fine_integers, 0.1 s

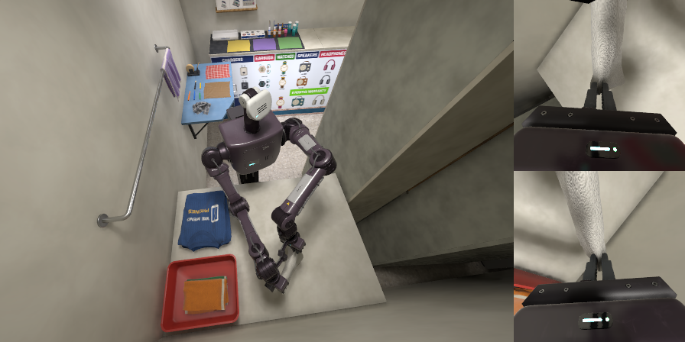R 698 -150 217, 39 15 -91, 77 49 41, 8. L 594 -6 218, 38 16 -91, -77 -49 -41, 8. Base. Camera 656 -226 1212, -48 20 -85, 40 92 -2
69795,-15011,21678,13897,24664,4795,830,59390,-621,21750,-24266,13671,-3721,841,0,0,0

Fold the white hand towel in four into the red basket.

70802,-14631,22613,14717,23711,5443,447,61890,736,22678,-23200,14404,-4067,554,2,-4,0
